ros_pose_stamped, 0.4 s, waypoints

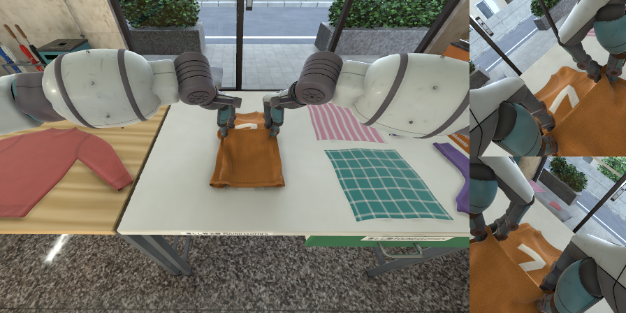R 739 -124 872, 1 0 -100, 95 31 1, 2, tips 20 41 154, 30 62 155, 7 64 154. L 736 32 870, 0 0 -100, -95 31 0, 1, tips 22 -43 154, 34 -65 155, 6 -65 155. Base. Head 0 48. Camera 245 0 1274, 67 0 -74, 0 -100 0
right_pose: {position: {x: 0.7389, y: -0.1241, z: 0.8719}, orientation: {x: 0.588, y: 0.809, z: 0.004, w: 0.001}}
right_gripper: {position: 0.0016}
right_thumb: {thumb_x: 0.0204, thumb_y: 0.0412, thumb_z: 0.1540}
right_index: {index_x: 0.0296, index_y: 0.0623, index_z: 0.1548}
right_middle: {middle_x: 0.0070, middle_y: 0.0639, middle_z: 0.1542}
left_pose: {position: {x: 0.7356, y: 0.0319, z: 0.8697}, orientation: {x: 0.588, y: -0.809, z: 0.001, w: 0.002}}
left_gripper: {position: 0.0013}
left_thumb: {thumb_x: 0.0223, thumb_y: -0.0429, thumb_z: 0.1538}
left_index: {index_x: 0.0338, index_y: -0.0646, index_z: 0.1549}
left_middle: {middle_x: 0.0055, middle_y: -0.0647, middle_z: 0.1546}
base: {forward: 0.0000, left: 0.0000, turn_left: 0.000}
head: {pan: 0.003, tilt: 0.838}

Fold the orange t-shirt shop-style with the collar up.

right_pose: {position: {x: 0.7652, y: -0.1246, z: 0.9039}, orientation: {x: 0.588, y: 0.809, z: 0.003, w: 0.001}}
right_gripper: {position: 0.0000}
right_thumb: {thumb_x: 0.0253, thumb_y: 0.0788, thumb_z: 0.1384}
right_index: {index_x: 0.0279, index_y: 0.0387, index_z: 0.1435}
right_middle: {middle_x: 0.0071, middle_y: 0.0540, middle_z: 0.1490}
left_pose: {position: {x: 0.7626, y: 0.0329, z: 0.9014}, orientation: {x: 0.588, y: -0.809, z: -0.003, w: 0.000}}
left_gripper: {position: 0.0000}
left_thumb: {thumb_x: 0.0252, thumb_y: -0.0781, thumb_z: 0.1389}
left_index: {index_x: 0.0282, index_y: -0.0435, index_z: 0.1450}
left_middle: {middle_x: 0.0068, middle_y: -0.0534, middle_z: 0.1486}
